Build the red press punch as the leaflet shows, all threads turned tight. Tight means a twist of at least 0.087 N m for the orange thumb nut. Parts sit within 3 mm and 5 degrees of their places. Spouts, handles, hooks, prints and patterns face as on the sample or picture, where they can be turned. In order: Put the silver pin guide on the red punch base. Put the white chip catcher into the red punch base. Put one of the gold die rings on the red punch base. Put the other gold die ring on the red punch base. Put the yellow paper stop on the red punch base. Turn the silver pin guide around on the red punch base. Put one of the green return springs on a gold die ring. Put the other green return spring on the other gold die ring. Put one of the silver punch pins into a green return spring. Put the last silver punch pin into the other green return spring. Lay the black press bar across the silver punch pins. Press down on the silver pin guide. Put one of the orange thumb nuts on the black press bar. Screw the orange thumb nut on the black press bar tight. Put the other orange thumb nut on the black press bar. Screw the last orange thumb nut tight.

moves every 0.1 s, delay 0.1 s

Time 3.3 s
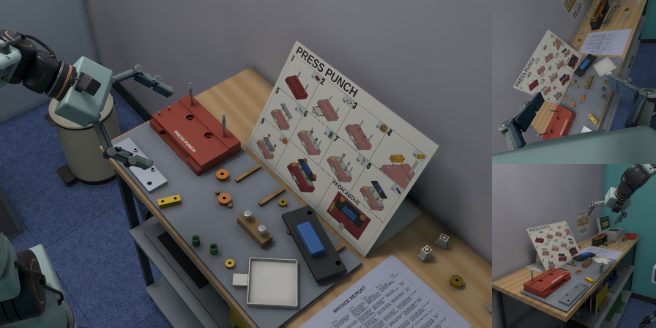C550 R462699434579561502480529406138e411619353

hold
B500501500
B499505500
B498509500
B496514500
B495518500
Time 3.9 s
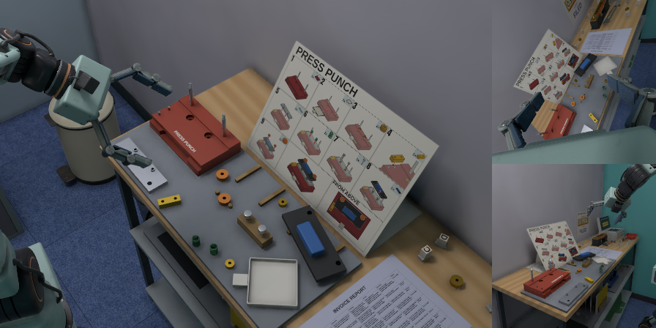C550 R461699436579561502480529406138e409619356

B495522500
B494526500
B493529499
B492532499
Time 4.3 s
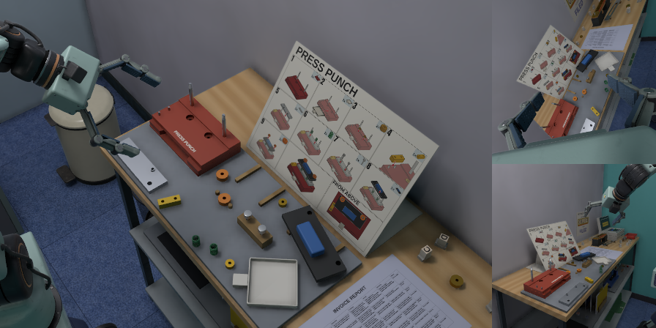C550 R453699444579561502480529406138e401619364

B492534500
B491535500
B491536500
B491537499
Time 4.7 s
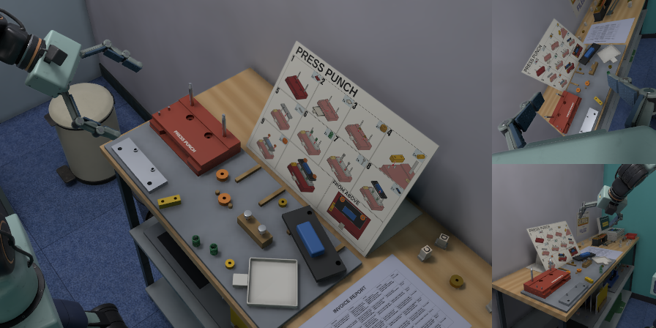C550 R443699455579561502480529406138e390619376

B491538499
B491537500
B491535500
B492533500
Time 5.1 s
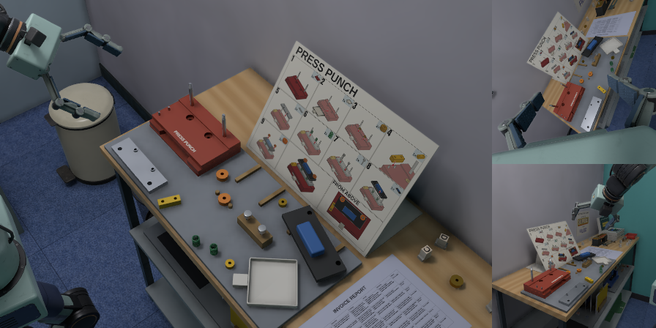C550 R431699467579561502480529406138e379619388

B493531500
B493528500
B494525499
B495521499
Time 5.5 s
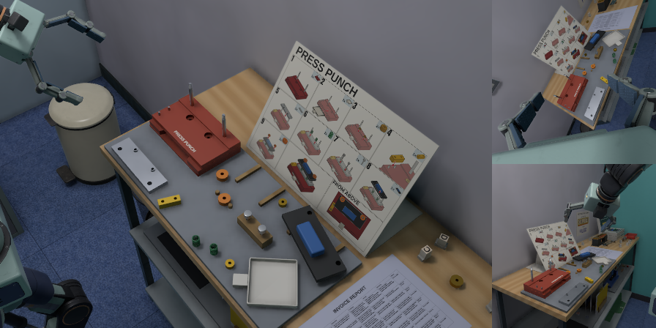C550 R422699477579561502480529406138e370619397

B496518500
B497513500
B498508500
B499504500
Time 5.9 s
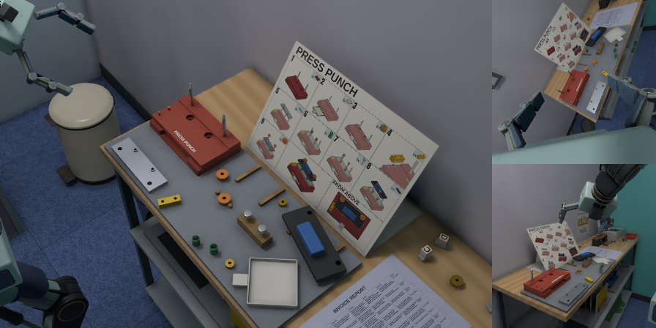C550 R417699482579561502480529406138e365619402

hold
hold
hold
R501500499
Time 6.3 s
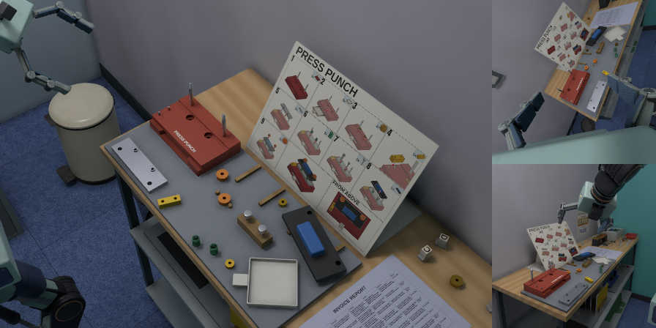C550 R417699483579561502480529407138e365619402

R503502497498502502500
R507505494496504505500
R512508491495506508500
R515510488494507510500
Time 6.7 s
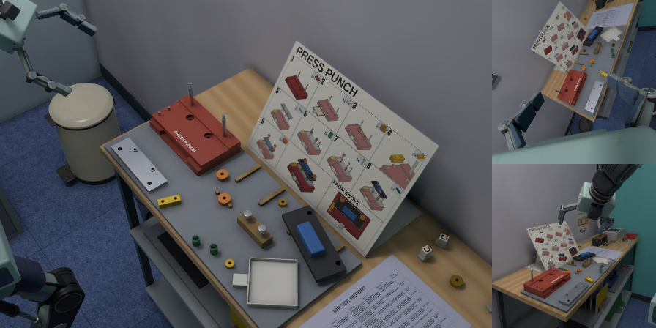C550 R419700481576565496474524406138e365619404

R518510486494508513500
R521511485494509516500
R524511485496510518500
R526510486499509520500
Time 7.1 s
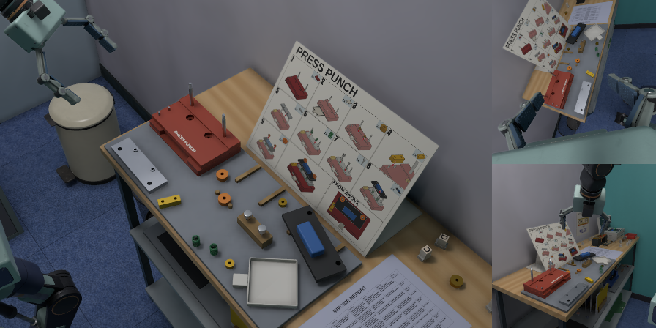C550 R427705475559579481459508409138e365619410

R529507488502508519500
R534504490506507518500
R536503495508506515500e512503518
R519511510504508507500e513505528
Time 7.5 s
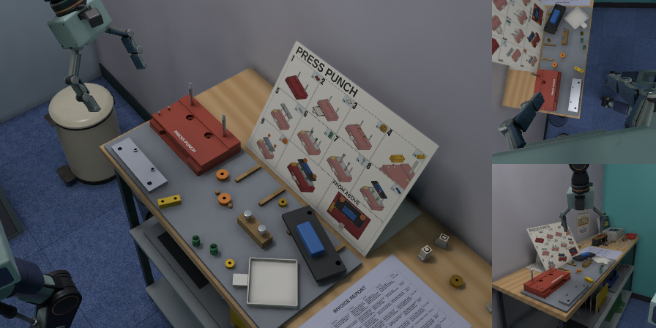C550 R441708470532593479447499415138e368620418

R497524527497512501500e509509544
R482531536493512496500e503513551
R476530534492512493500e496515548
R477527527493511492500
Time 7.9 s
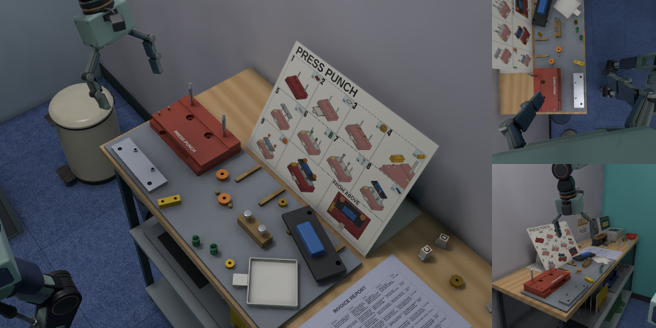C550 R439718481527592470434495425138e370625439

R480525523494509492500
R481523519495507492500
R483519515496505493500
R487515511497504495500
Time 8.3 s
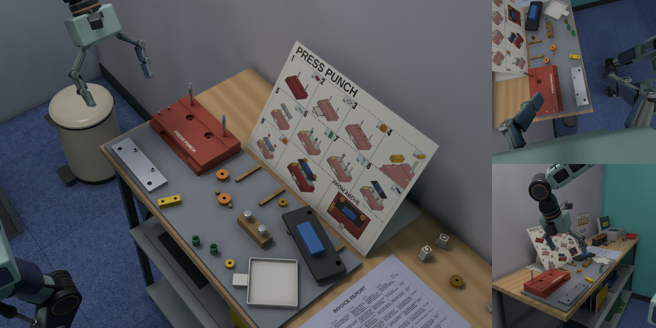C550 R430728491533585458424497435138e366632453

R491510508499503496500
R495505504500502498500
hold
R500501500500500500500
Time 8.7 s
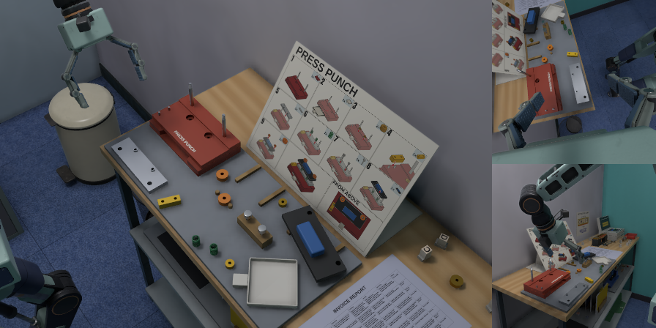C550 R427732494535582455421500439138e365634457

hold
hold
R502507498500500500460
R503515495500500500460
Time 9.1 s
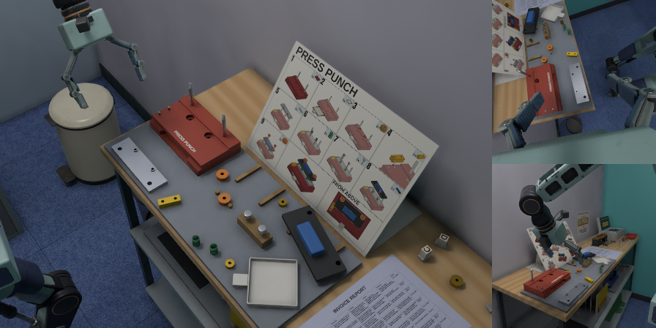C550 R427733494535582455421500438138e365634458

R504525493500500500460
R505533491500500500460e500508511
R507540489500500500460e501511515
R508543488500499500462e503513517
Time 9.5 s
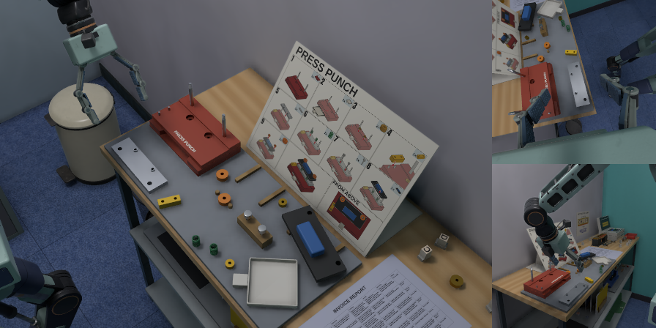C550 R429745490535582454421500439099e366638463

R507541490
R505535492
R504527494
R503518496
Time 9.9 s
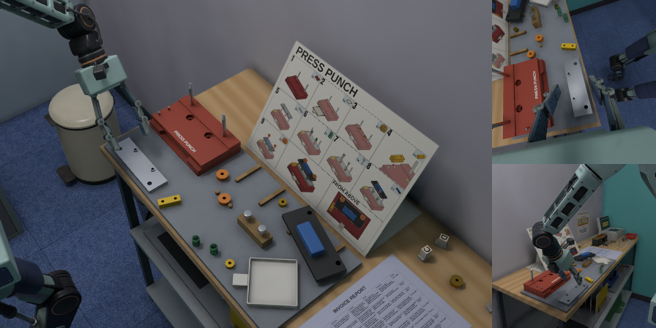C550 R432762486536581454422500438069e368644470

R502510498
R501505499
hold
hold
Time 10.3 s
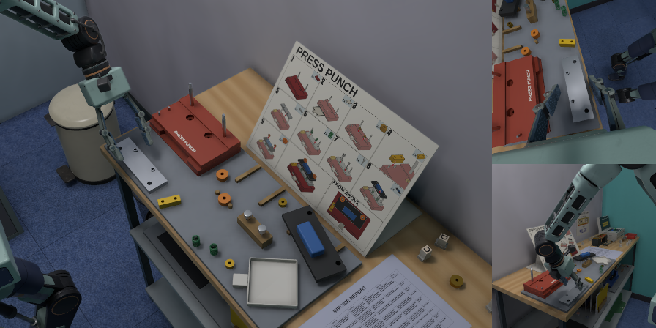C550 R433766485536582455422500438069e368645471

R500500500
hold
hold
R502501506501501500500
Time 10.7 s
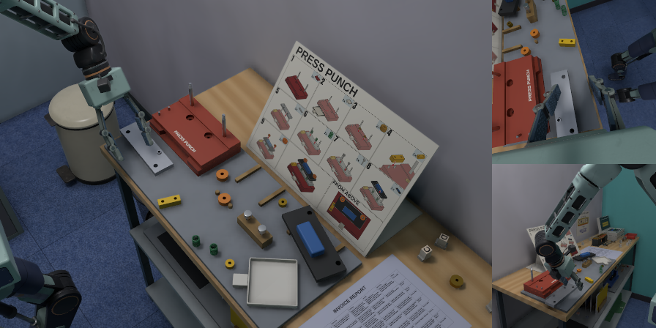C550 R433766485536582455422500438069e368645471

R503502512
R503502514
R503502513501501500500
R502501509
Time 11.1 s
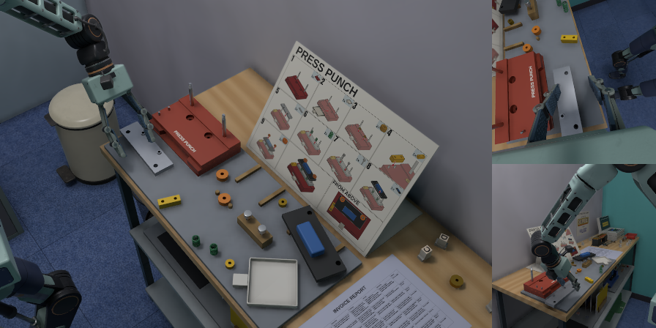C550 R434767490535582455421501439069e370648473

R501501504
R501500502
hold
R500500500
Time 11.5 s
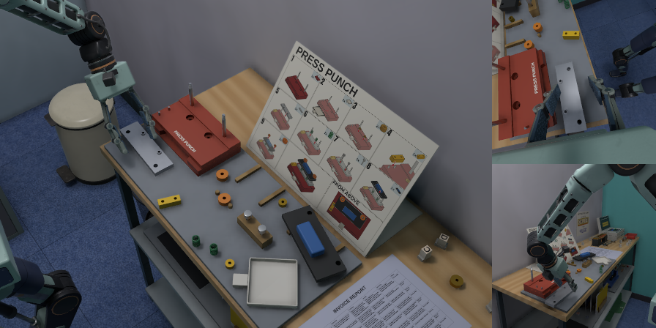C550 R434767492535582455421501439069e370649474

hold
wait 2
R502500508502501502493
R504501515505502504500
R505507514505502504500
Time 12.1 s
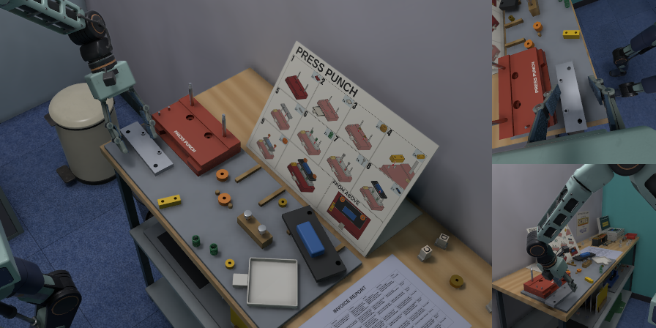C550 R435767494533584457420501440069e372649473

R505513508503501503500
R504515503
R503514499
R501511498
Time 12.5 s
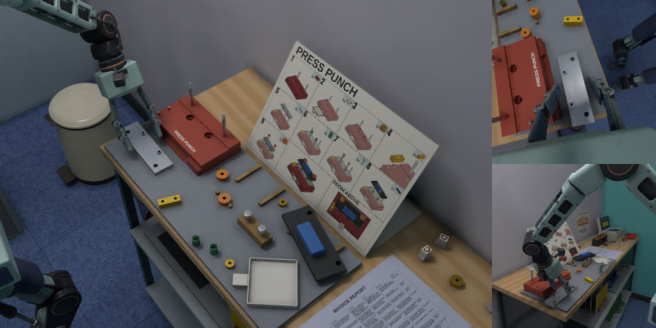C550 R437772497529587460419500441062e376652476

R501507498501500500500
R500503499
hold
R500500500
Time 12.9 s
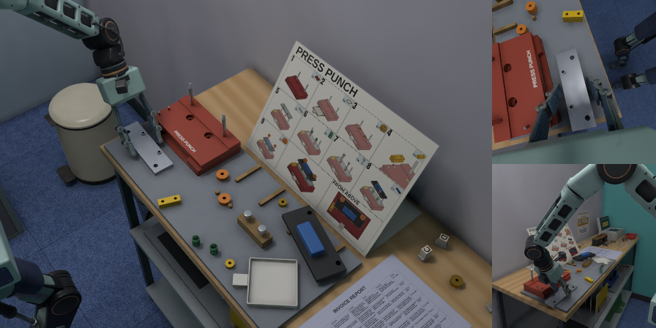C550 R437775496529587460419500441062e376653476

R500500500500500500483
hold
hold
hold
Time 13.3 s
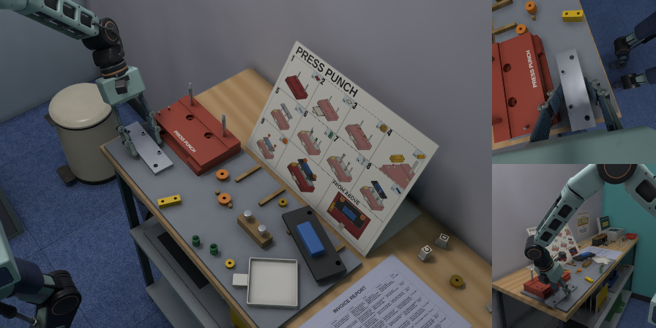C550 R437775496529587460419500441052e376653476

hold
hold
hold
R500500500500500500490
hold
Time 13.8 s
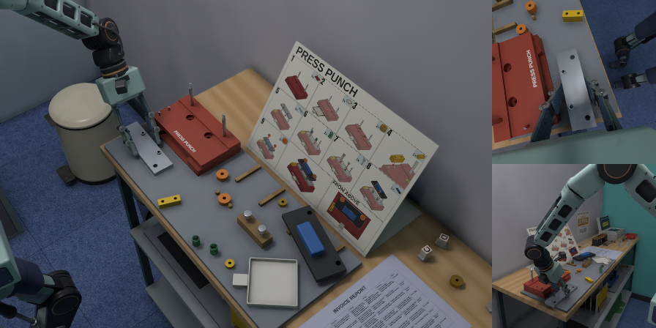C550 R437775496529587460419500441051e376653476

hold
hold
hold
R500491500
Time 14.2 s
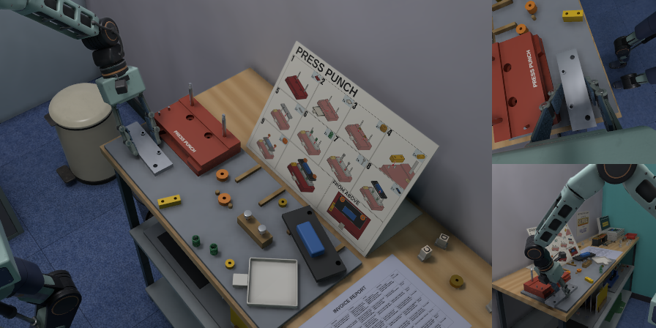C550 R437775496529587460419500441051e376653476

R502481500
R509470500500499500500e498487489
R517466500
R532473501500499500500
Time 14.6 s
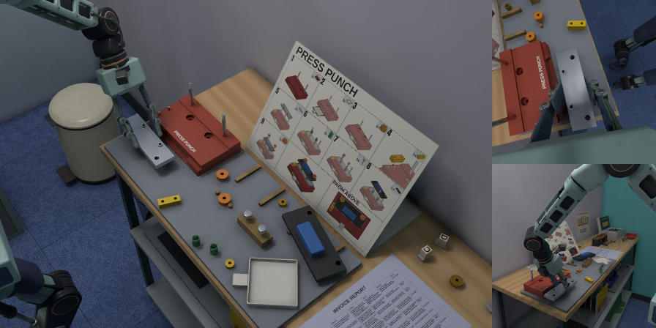C550 R441764496529587461420500440051e376648472

R545486501500498500500
R548499501
R542505501500498499500
R531509500500498499500
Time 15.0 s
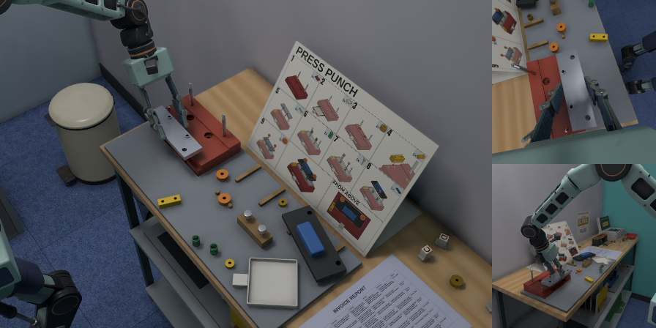C550 R460761497530587461421500439051e387652472

R520509501
R509507501
R502505500
hold
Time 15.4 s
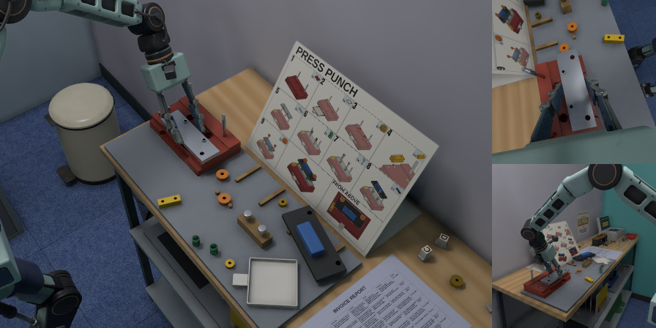C550 R466765497531587461422500438051e390656474

hold
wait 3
R500501500
R500502500
R500503500
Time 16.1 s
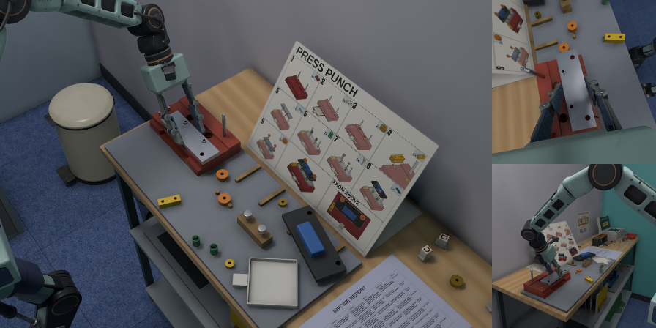C550 R466765497531587462422500438051e390656474

R500503500500500500510
R500502500500500500509
hold
hold
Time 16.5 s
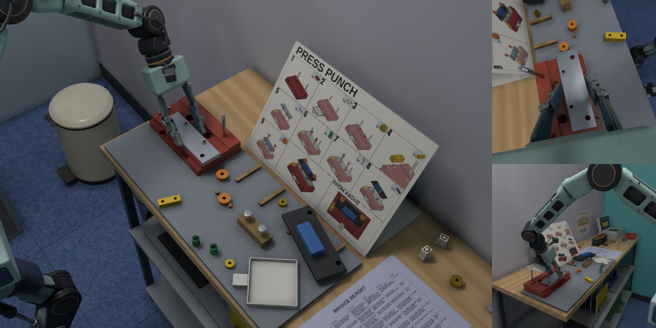C550 R466766497531587462422500438060e391656474

hold
hold
R499492501
R499484499500499500484
R503482486501495501500
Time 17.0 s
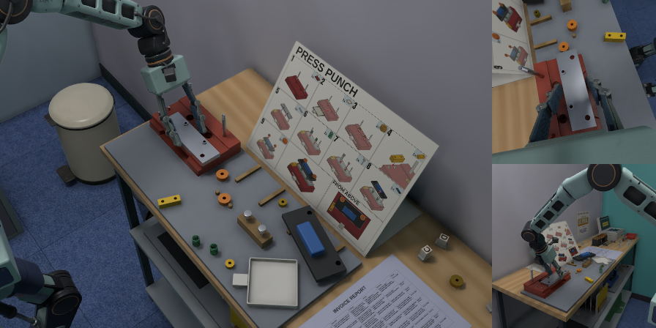C550 R465764497531587462422500438060e390654473

R508485470501492502500
R513490458502490502500e498473473
R514495453502488502500
R515498451502487502500
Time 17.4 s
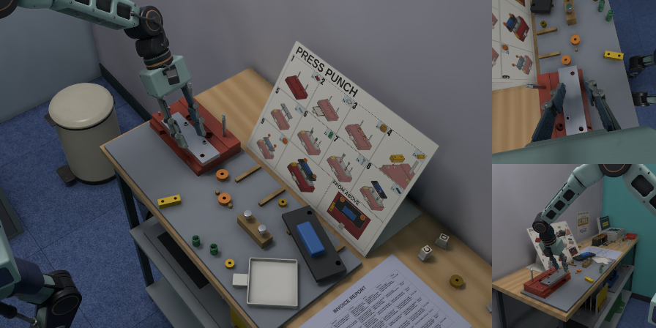C550 R469759483534589468430500428044e390643462

R516500450502488502500
R516502450502488503500
R515502451501487503500
R515503452501488502500
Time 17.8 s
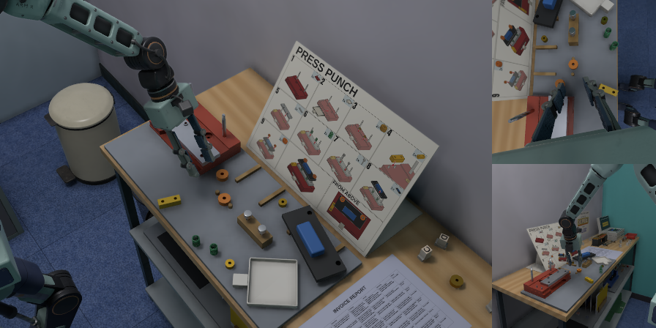C550 R476759461536591477446500416044e394635447

R516503451501488502500
R516504450501488503500
R515504452501488503500
R516504452501488503500
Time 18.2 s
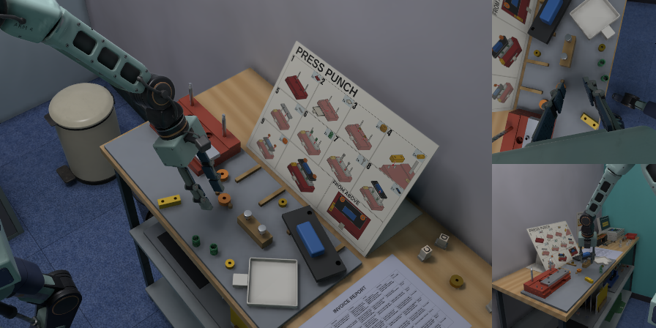C550 R483761439536592485462500407044e401632432

R516504451501488503500
R516505451501488503500
R516505451501488503500
R515505455501489502500
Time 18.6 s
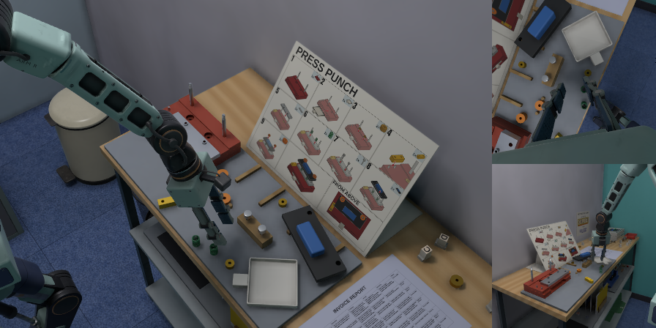C550 R490763418533594493480500402044e409632412

R513506460501490502500
R509506471500492502500e510508465
R506507481500495501500e508507473
R504506491e505505485
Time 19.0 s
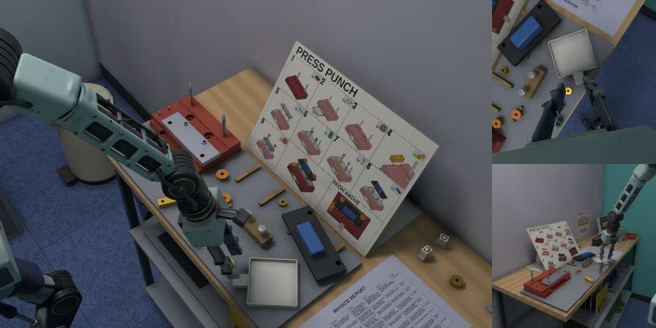C550 R495765403531595498494500400044e414636397

R502504497e503503494
hold
R500501500
hold
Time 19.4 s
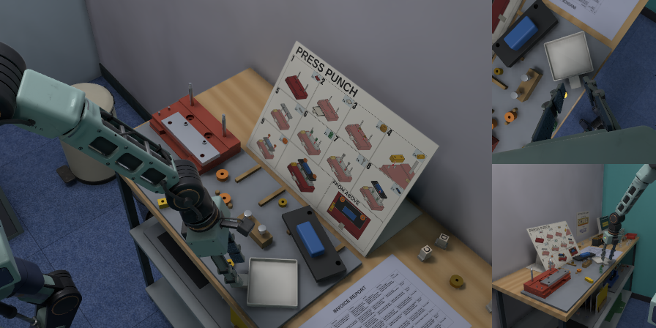C550 R496767401531595498494500400044e415637395

hold
hold
R501507499
R502514499e509508496
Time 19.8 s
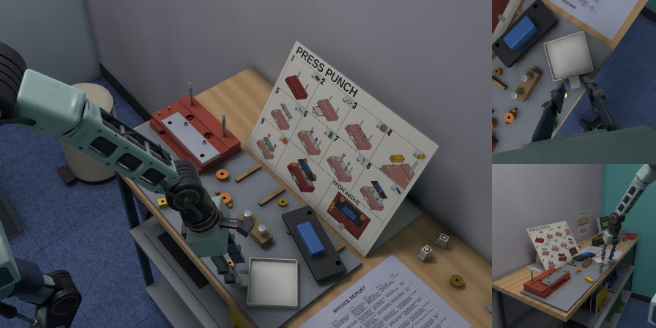C550 R496768401531595498494500400044e416637395

R503516499e511509497
R503515499e510508500
R502511500e508506501
R500508500e505504501
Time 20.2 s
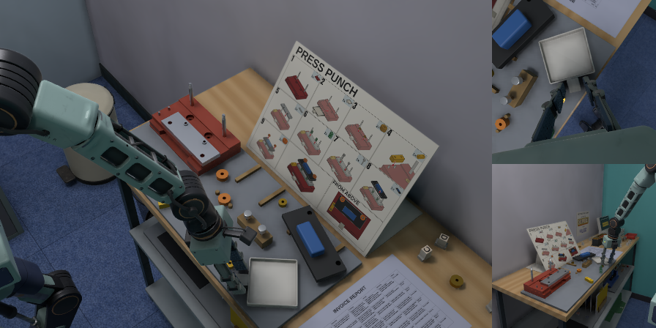C550 R497775401531595498494500400044e420641395

R500503500e502502501
Re500501501
hold
R500500500499500500480
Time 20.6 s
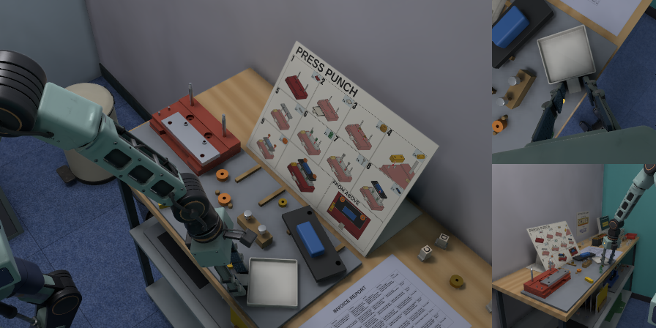C550 R497775401531595498494500400044e420641395

hold
hold
hold
hold
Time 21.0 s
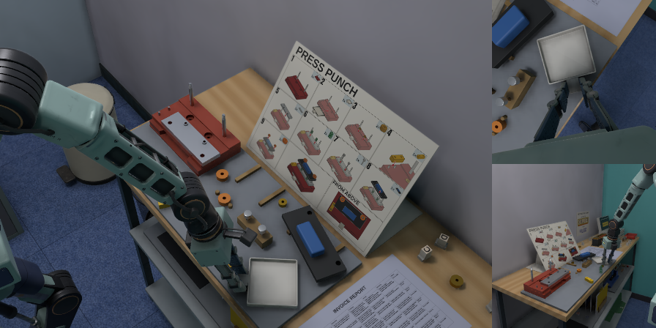C550 R497775401531595497494499400027e420641396

hold
R500491500501500500495
R498481502501499500500
R491472509500497500500
R484469518500495500500
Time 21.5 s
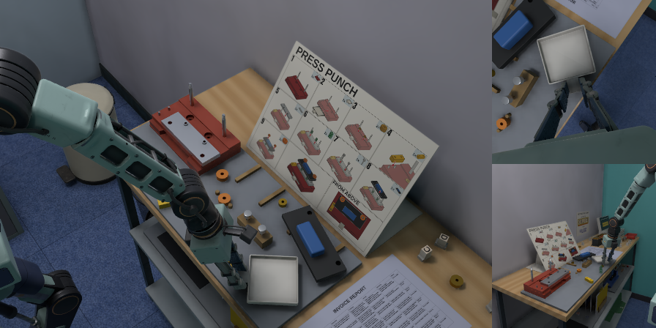C550 R497770402531595499495500400027e415637395

R475471528500492500500
R468478535500490500500
R464485538500489500500
R463490540500489501500
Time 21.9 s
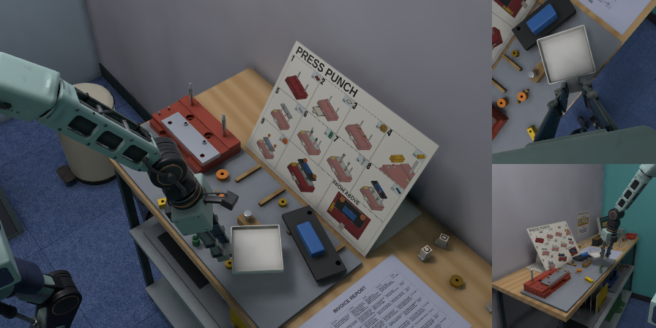C550 R485758415532595502508499400027e402628399

R463494540500488501500
R463496541500488501500
R462498541501488501500
R462500541501488501500
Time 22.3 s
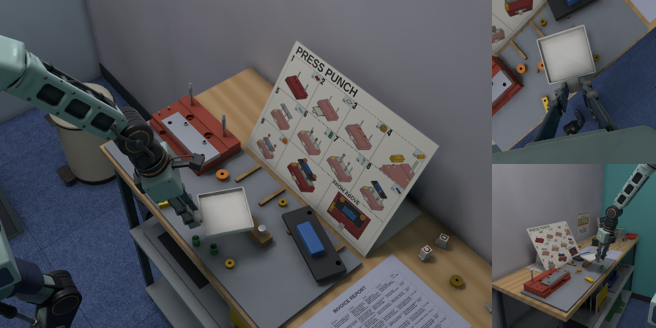C550 R468756432531595507525499403027e392624404

R463501541501488500500
R463502541500489500500
R463504541500489500500
R463506541501488501500
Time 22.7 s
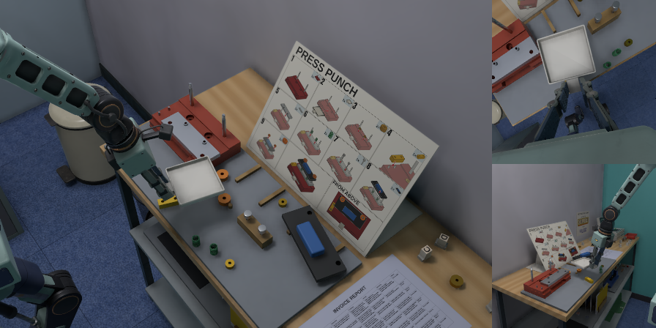C550 R452756450529595512542499409027e386622410

R463510540501488501500
R464514538500489500500
R469519534500490500500
R474524528500492501500
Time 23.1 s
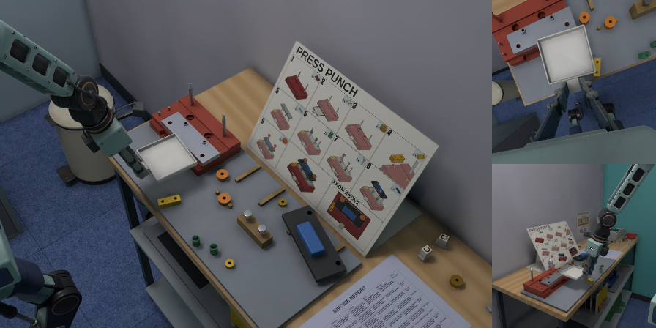C550 R436761468527595517557499418027e387623418

R484524518501495501500
R492520508501498500500
R497513502
R499506500
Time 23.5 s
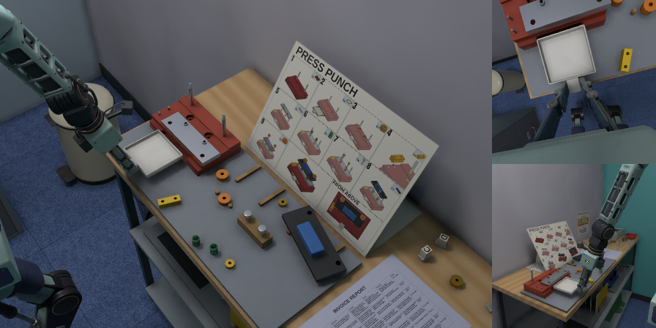C550 R430771474524595519562500422027e389626430

R500502500
hold
hold
hold
